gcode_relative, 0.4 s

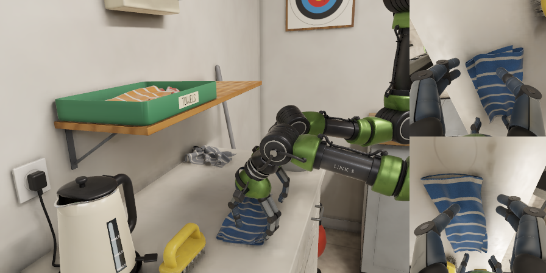R 425 14 44, 0 0 -100, -99 -17 0, 66, tips 0 -42 146, 12 43 147, -12 41 147. L 404 203 45, 0 0 -100, 98 -21 0, 65, tips 0 43 146, 12 -40 146, -12 -39 146. Base. Camera 164 905 482, 44 -86 -26, -89 -44 -5

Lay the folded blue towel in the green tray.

T1 G91 G1 X-0.4 Y-0.2 Z-0.5 A0.0 B0.0 C0.0 S31.6
T1 M100 (thumb) 0.0 14.1 0.1
T1 M100 (index) 0.0 -13.4 0.0
T1 M100 (middle) 0.0 -13.7 0.0
T2 G91 G1 X-1.8 Y-2.6 Z-0.6 A0.0 B0.0 C0.0 S39.0
T2 M100 (thumb) 0.0 -7.9 0.1
T2 M100 (index) 0.0 7.1 0.1
T2 M100 (middle) 0.0 6.9 0.1
